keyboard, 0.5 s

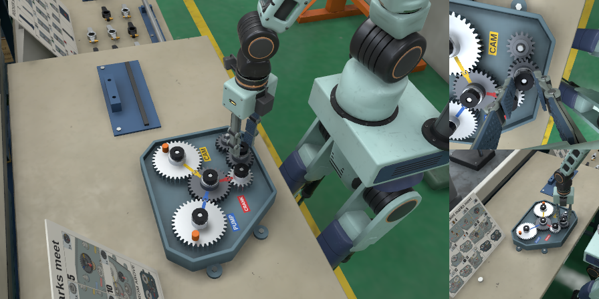R 90 727 653, 0 100 0, 71 -1 70, 34. Base. Camera 828, 5 75 65, 100 -7 0

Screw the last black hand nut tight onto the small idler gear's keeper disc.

> x16
